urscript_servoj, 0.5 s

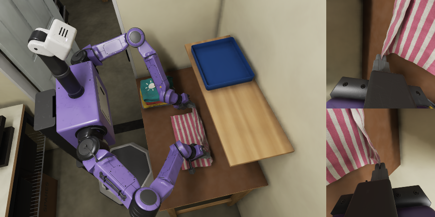R joints 102 63 46 117 -141 -56 21, 547 -295 114, 69 -7 -72, 72 -7 69, 2. L joints 104 8 45 97 -122 -58 40, 579 17 112, 69 -7 -72, -72 8 -69, 2. Torso joints 843. Base. Camera 315 -627 1223, 7 52 -85, 96 -27 -8
servoj([1.7746, 1.0980, 0.7983, 2.0468, -2.4684, -0.9855, 0.3716]) # right
rq_move(250) # right
servoj([1.8170, 0.1437, 0.7794, 1.6934, -2.1362, -1.0064, 0.6965]) # left
rq_move(250) # left
set_torso([0.843])
set_base([0.000, 0.000, 0.0000])

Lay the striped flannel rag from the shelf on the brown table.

servoj([1.7153, 1.1569, 0.7774, 2.1452, -2.6179, -1.0646, 0.4919]) # right
rq_move(255) # right
servoj([1.7902, 0.1602, 0.7678, 1.8092, -2.2261, -1.1317, 0.8614]) # left
rq_move(255) # left
set_torso([0.842])
set_base([0.000, 0.000, 0.0001])
